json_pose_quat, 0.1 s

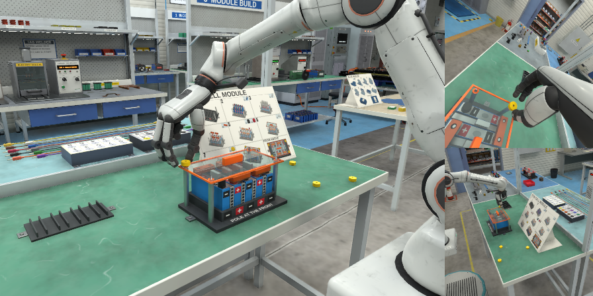R 630 231 152, 0 4 -100, 5 100 4, 30, tips 14 40 176, 34 92 178, 8 92 178, -14 57 94, -30 56 84. Base. Camera -108 625 438, 78 -56 -30, -58 -82 1
{"arm": {"position": [0.630, 0.231, 0.152], "rotation": [0.001, 0.024, 1.000, 0.019], "gripper": 0.030, "thumb": [0.014, 0.040, 0.176], "index": [0.034, 0.092, 0.178], "middle": [0.008, 0.092, 0.178], "ring": [-0.014, 0.057, 0.094], "little": [-0.030, 0.056, 0.084]}, "base": [0.000, 0.000, 0.000]}

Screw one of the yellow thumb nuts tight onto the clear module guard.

{"arm": {"position": [0.611, 0.235, 0.151], "rotation": [-0.001, 0.002, 1.000, 0.017], "gripper": 0.037, "thumb": [0.019, 0.034, 0.178]}}
